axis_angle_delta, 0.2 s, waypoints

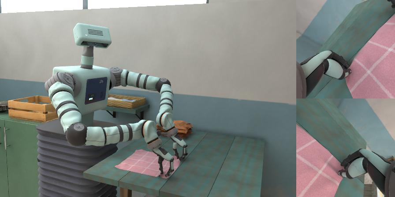R 562 -162 820, -6 0 -100, 100 -5 -6, 12, tips 13 27 105, 19 51 106, 2 51 106. L 555 57 811, -5 0 -100, -100 1 5, 0, tips 14 -35 102, 18 -49 104, 3 -47 104. Base. Camera 944 -1212 1324, -40 90 -16, 91 41 3

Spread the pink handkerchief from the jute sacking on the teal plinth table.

right position: -0.4 0.1 0.8; rotation: -0.89 0.06 0.44 0.1; gripper: 2.7; thumb: 0.0 -0.7 -0.1; index: -0.1 0.8 -0.1; middle: 0.1 0.8 0.0
left position: 0.0 0.0 -0.2; rotation: 0.91 -0.24 -0.33 0.1; gripper: 0.0; thumb: 0.0 -0.2 0.0; index: 0.0 0.1 0.0; middle: 0.0 0.0 0.0
base: 0.0 0.1 0.0
